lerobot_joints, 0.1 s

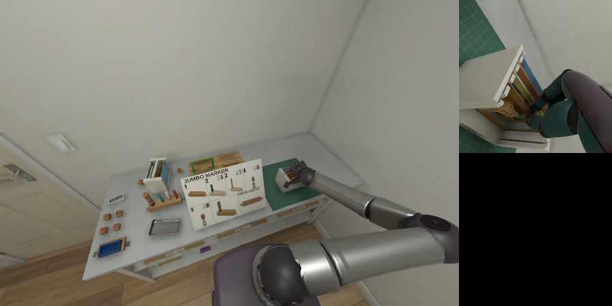R joints 90 76 65 108 36 -33 -139, 509 -342 134, 16 -50 -85, 98 14 10, 0, tips 15 40 125, 16 55 126, 7 44 67, -10 41 61, -21 39 56. Torso joints 810. Base. Camera 22 139 857, 70 -11 -70, -15 -99 0
{"j1.pos": 89.6, "j2.pos": 75.9, "j3.pos": 65.3, "j4.pos": 107.9, "j5.pos": 35.7, "j6.pos": -32.7, "j7.pos": -138.9, "grip.pos": 0, "thumb_x.pos": 15.1, "thumb_y.pos": 40.2, "thumb_z.pos": 124.5, "index_x.pos": 16.2, "index_y.pos": 54.7, "index_z.pos": 126.4, "middle_x.pos": 6.5, "middle_y.pos": 43.5, "middle_z.pos": 67.0, "ring_x.pos": -10.2, "ring_y.pos": 40.7, "ring_z.pos": 60.6, "little_x.pos": -20.6, "little_y.pos": 39.2, "little_z.pos": 55.7, "t1.pos": 810.0, "forward.pos": 0.0, "left.pos": 0.0, "turn_left.pos": 0.0}

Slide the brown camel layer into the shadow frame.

{"j1.pos": 89.5, "j2.pos": 69.6, "j3.pos": 66.4, "j4.pos": 109.2, "j5.pos": 41.9, "j6.pos": -31.3, "j7.pos": -139.2, "grip.pos": 0, "thumb_x.pos": 15.2, "thumb_y.pos": 35.7, "thumb_z.pos": 124.5, "index_x.pos": 15.7, "index_y.pos": 58.6, "index_z.pos": 125.9, "middle_x.pos": 6.5, "middle_y.pos": 43.5, "middle_z.pos": 66.9, "ring_x.pos": -10.5, "ring_y.pos": 40.9, "ring_z.pos": 60.1, "little_x.pos": -19.7, "little_y.pos": 39.1, "little_z.pos": 56.1, "t1.pos": 810.2, "forward.pos": 0.1, "left.pos": -0.1, "turn_left.pos": 0.0}
